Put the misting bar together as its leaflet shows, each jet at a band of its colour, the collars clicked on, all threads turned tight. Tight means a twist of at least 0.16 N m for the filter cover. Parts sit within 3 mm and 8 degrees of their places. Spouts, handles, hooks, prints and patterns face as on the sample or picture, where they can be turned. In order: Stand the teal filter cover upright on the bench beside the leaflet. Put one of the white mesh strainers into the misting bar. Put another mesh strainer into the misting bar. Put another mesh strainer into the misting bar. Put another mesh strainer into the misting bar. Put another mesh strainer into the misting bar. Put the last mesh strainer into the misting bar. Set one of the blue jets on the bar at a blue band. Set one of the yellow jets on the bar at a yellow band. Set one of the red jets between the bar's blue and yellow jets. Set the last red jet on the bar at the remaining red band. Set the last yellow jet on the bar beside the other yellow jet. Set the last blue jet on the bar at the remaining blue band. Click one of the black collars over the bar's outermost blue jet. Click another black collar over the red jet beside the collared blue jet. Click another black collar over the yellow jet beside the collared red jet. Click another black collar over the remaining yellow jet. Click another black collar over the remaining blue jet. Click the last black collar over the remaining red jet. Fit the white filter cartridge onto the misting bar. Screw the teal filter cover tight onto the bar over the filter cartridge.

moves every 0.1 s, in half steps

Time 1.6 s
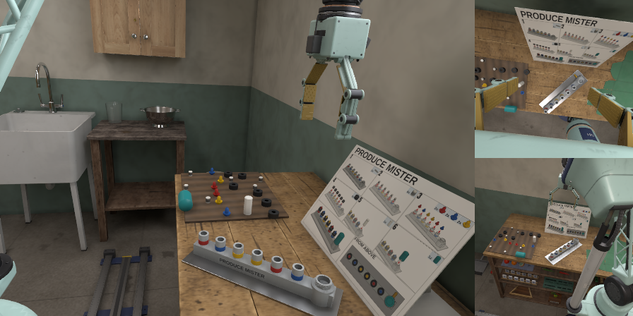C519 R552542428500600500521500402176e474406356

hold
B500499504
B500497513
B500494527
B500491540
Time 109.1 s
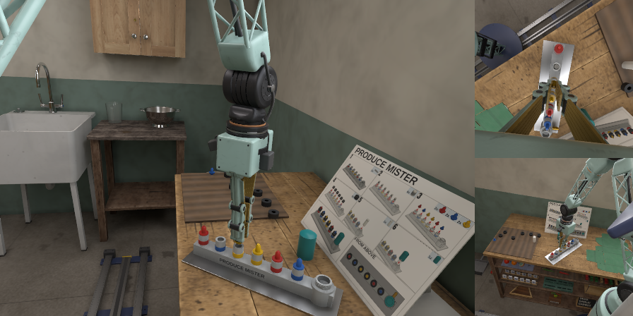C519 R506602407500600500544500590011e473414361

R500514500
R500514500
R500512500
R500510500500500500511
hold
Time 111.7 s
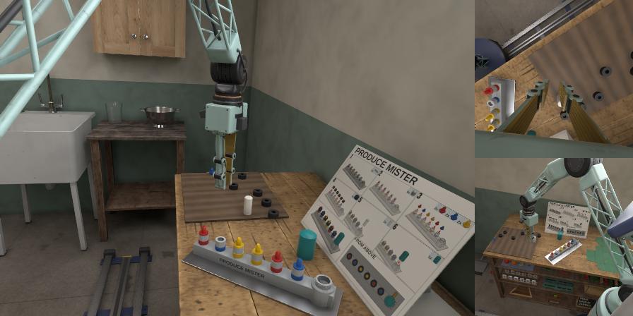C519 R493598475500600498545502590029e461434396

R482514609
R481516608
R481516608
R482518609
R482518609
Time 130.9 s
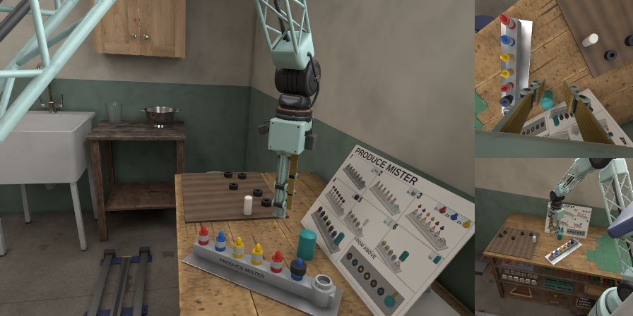C519 R535599439501600498544501590050e486428374

R493524610
R493526610
R493528610
R492530607
R492532607
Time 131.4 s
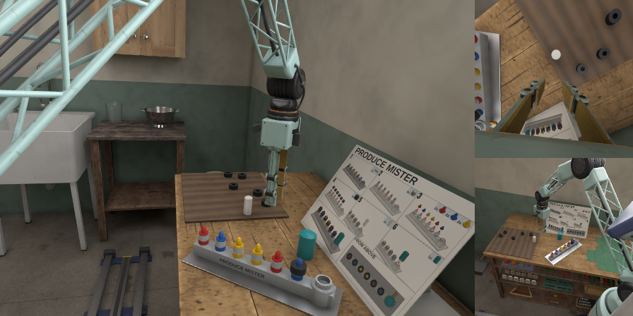C519 R533606467500600498544502590050e486442392

R493532601
R494532595
R495528578
R495526560
R496518540
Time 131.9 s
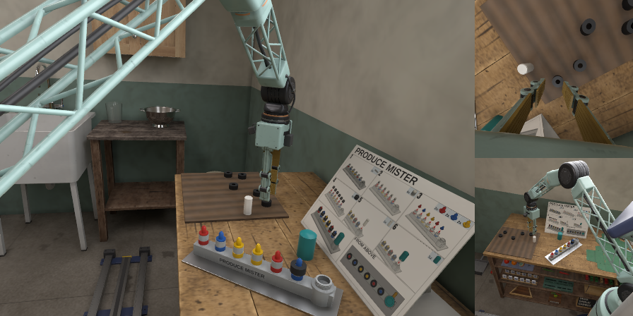C519 R531613488500600498544501590050e485457406

R499512524
R502506510
hold
R500500500
hold
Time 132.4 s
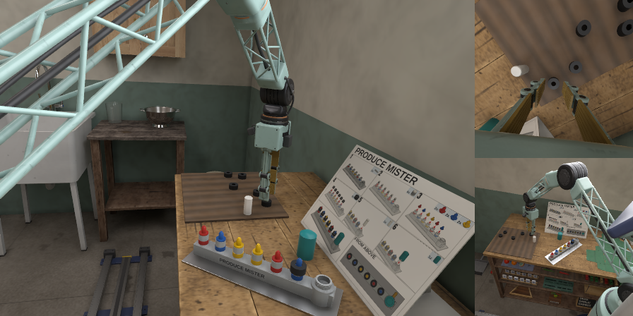C519 R531614490501600500544500590050e485458407

R500502500
R500508500
R501516498
R501524498
R501526498
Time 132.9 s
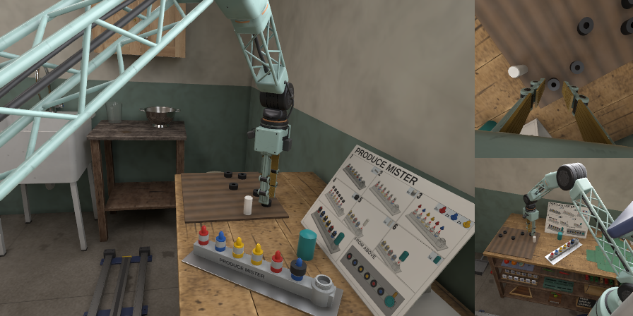C519 R531617490501600500544500590050e486460408

R498522499
R500514500
hold
hold
R500500500500500500477
hold
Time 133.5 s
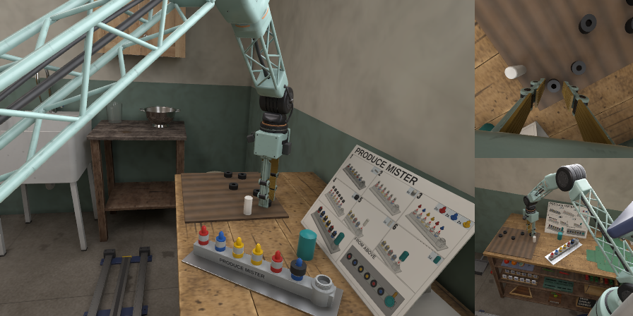C519 R531620490501600500544500590050e486461409

R500502500
hold
hold
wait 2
R500502500500500500490
hold
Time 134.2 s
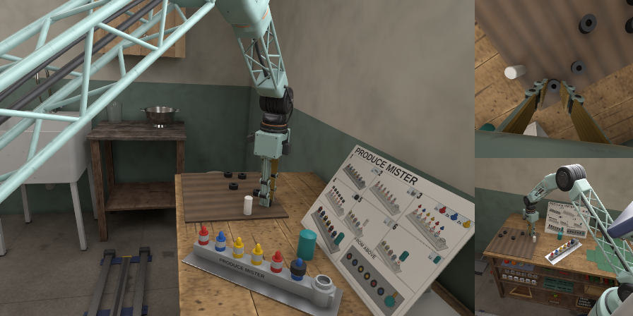C519 R531620490501600500544500590034e486462409

hold
hold
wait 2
R499494497
R498484490
R498476468
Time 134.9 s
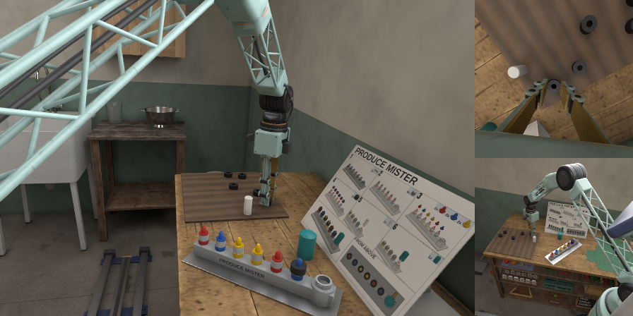C519 R531618488501600500544500590034e486460408

R498472445
R496468420
R495466404
R495466395
R496470394
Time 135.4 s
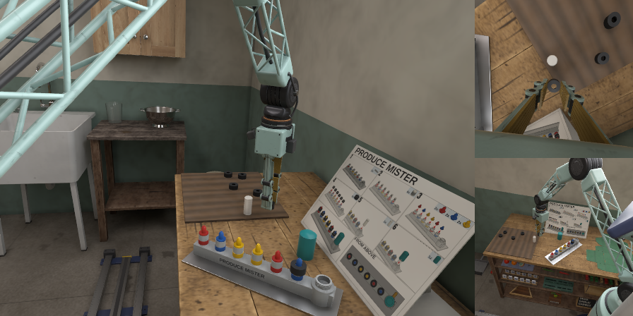C519 R530610465502600502544497590034e485444394

R496472394
R496472394
R494472393
R494474393
R496476394
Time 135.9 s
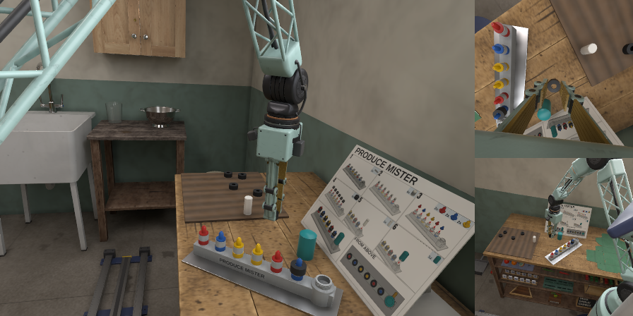C519 R529603436501600502544497590034e484428376

R497478392
R495480391
R494482393
R496486398
R497490405
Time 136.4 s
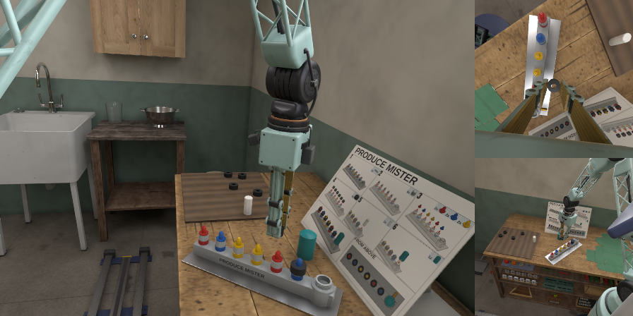C519 R528598408501600502544498590034e483417359

R496496420
R497500438
R498506459
R501506476
R501504489
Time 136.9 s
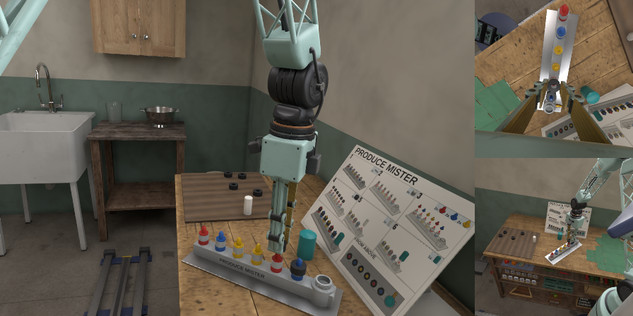C519 R528599396501600501544499590034e483414351

hold
hold
R502508501
R502518501
R502530501
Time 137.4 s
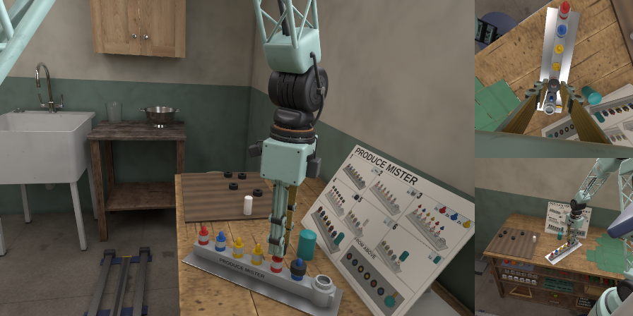C519 R528601396501600500544500590034e484415353

R500536500
R500538500
R500534500
R500526500
R502518501
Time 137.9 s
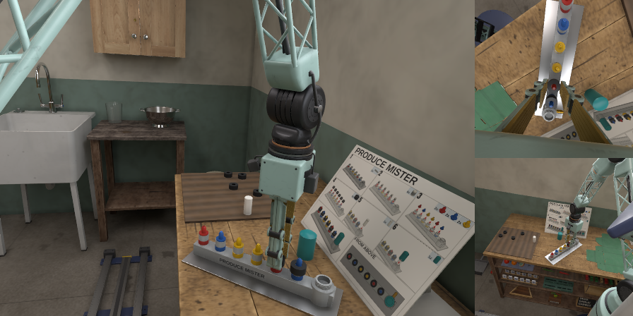C519 R528609396501600500544500590034e489419357

R502516501
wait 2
R502506501
R502498501
R502496501
hold
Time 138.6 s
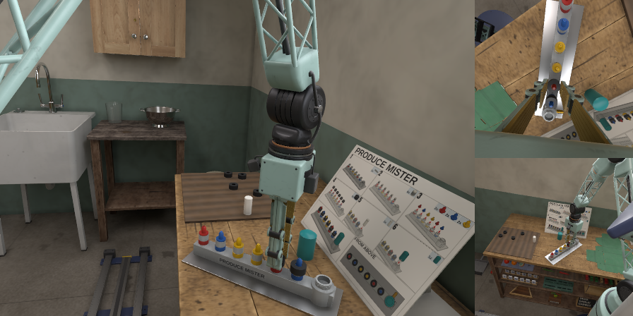C519 R528609396500600500544500590034e489420357

hold
R502498501500500500510
R502500501
hold
hold
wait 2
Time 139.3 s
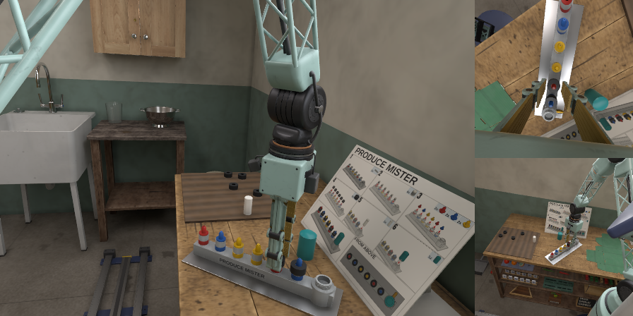C519 R528609396500600500544500590045e489420357

hold
R500488500
R499472502
R499452511
R498444526500500500506
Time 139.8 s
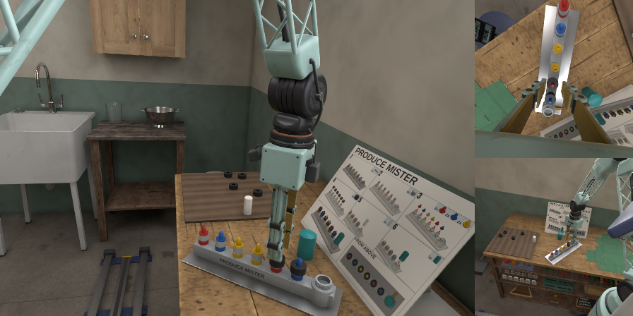C519 R529601397501600500544499590045e486417355

R498450559
R497464588
R497484607
R497494612
R498502615
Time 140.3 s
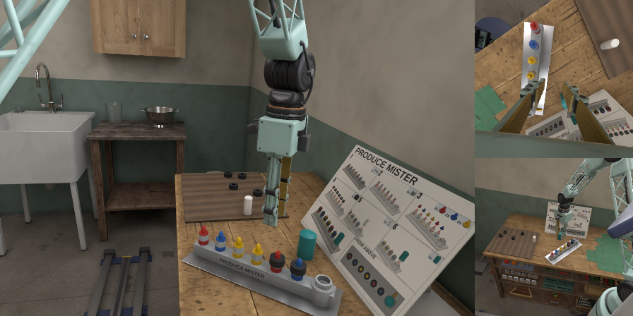C519 R528594422501600499544501590051e480418362

R498506615
R496510614
R496514614
R499516613
R499518613
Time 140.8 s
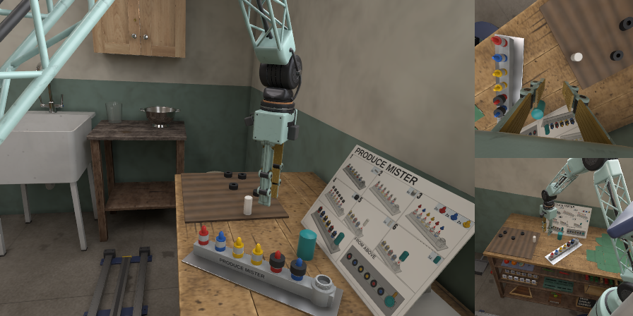C519 R527597451500600498544502590051e480429380

R497522612
R497524612
R497526612
R497526612
R498530610
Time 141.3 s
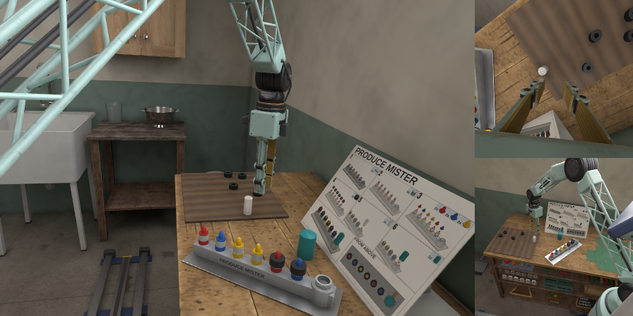C519 R525603481500600498544502590051e480445398

R498532608
R498536604
R498536595
R500534578
R500530560
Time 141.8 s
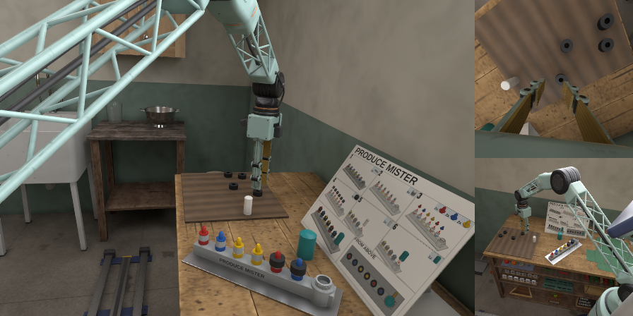C519 R525611504500600498544502590051e481464414

R499524539
R499518524
hold
R501502503
hold
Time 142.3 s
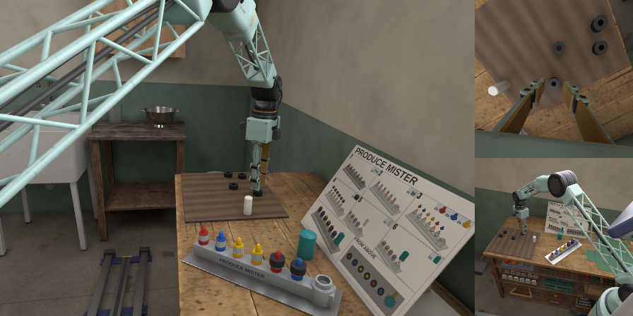C519 R524614509501600500544500590051e481469417

hold
R500508500
R501518498
R501526498
R501526498
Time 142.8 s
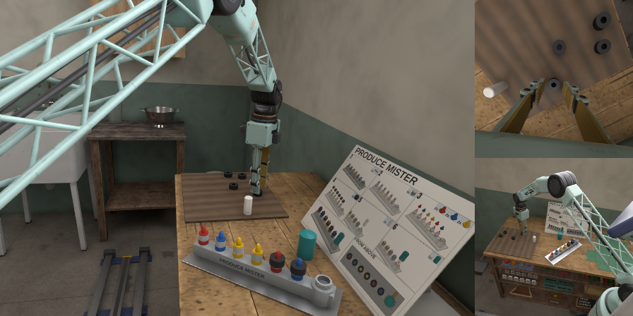C519 R525617509501600500544500590051e481471418

R500522500
R500514500
R500506500
hold
R500500500500500500476
R500500500
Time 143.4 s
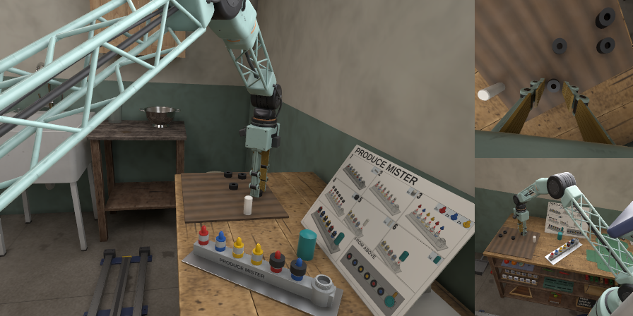C519 R525620509501600500544500590051e482472418

hold
R500502500
hold
hold
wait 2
R500490496
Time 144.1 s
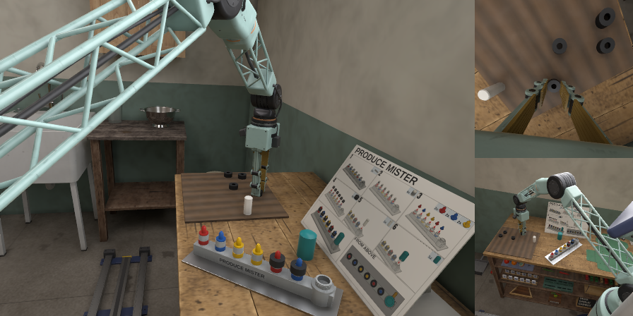C519 R525620509501600500544500590034e482472418

R499478488
R497460465
R495450442
R493446419
R492448407
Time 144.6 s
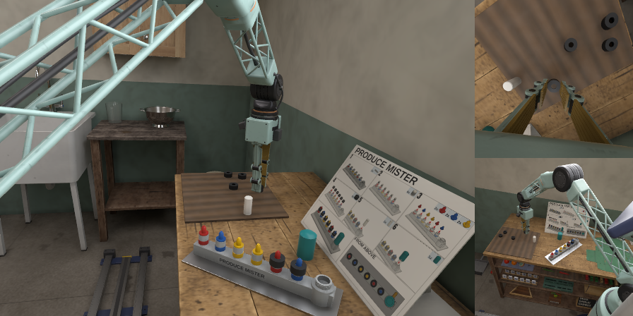C519 R524610497501600502544498590034e480458409

R492456398
R492460394
R493468392
R490470393
R491474391
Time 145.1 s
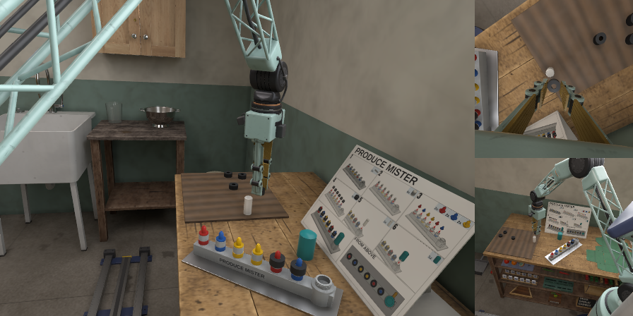C519 R522600469501600502544497590034e478437391

R492478389
R491482391
R490484388
R490486388
R492490389
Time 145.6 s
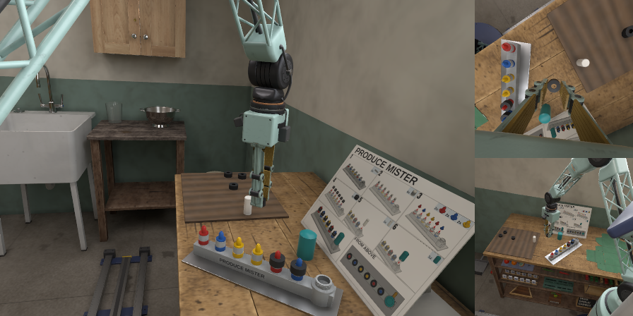C519 R520595440501600502544498590034e476422373

R492494389
R492498389
R492502394
R493508401
R495516420
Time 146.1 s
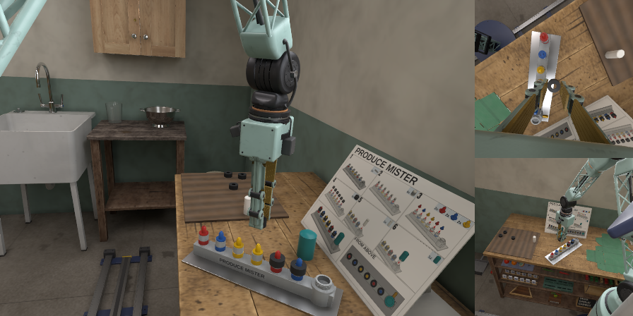C519 R518595411501600502544498590034e475413358

R497518438
R497518461
R499514479
R500508491
hold
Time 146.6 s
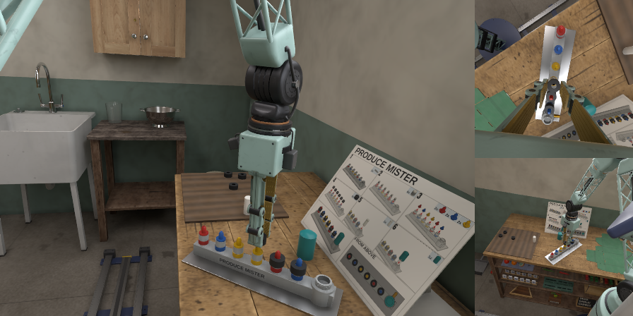C519 R517599401500600500544500590034e477413355

hold
hold
R499508502
R497518501
R500530500
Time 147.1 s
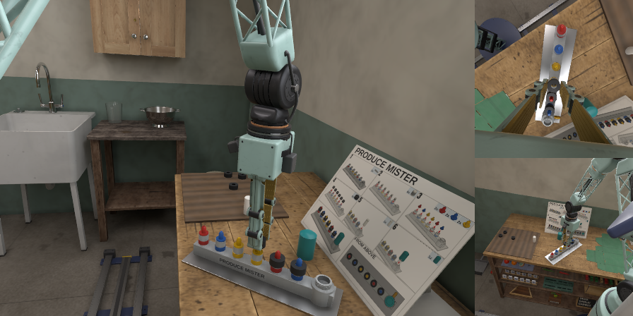C519 R517602402500600500544500590034e478414357

R500534500
R500536500
R500534500
R500526500
R500520500
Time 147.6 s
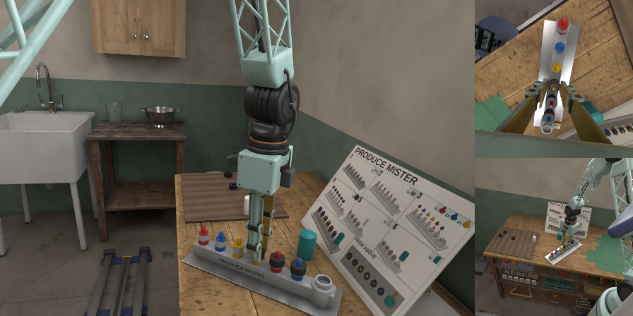C519 R517609401501600500544500590035e482418361

hold
hold
hold
R500506500
R500498500
R500496500
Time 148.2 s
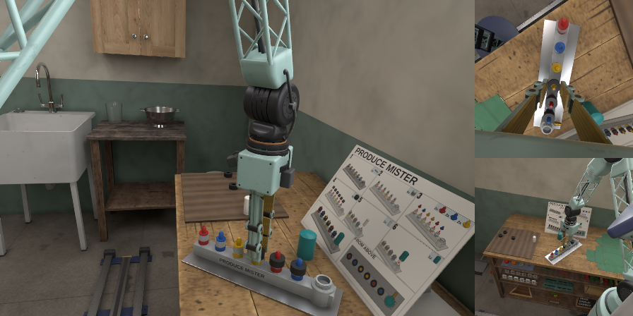C519 R517609401501600500544500590034e483419362

hold
hold
R500498500500500500510
R500500500
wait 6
R500488500
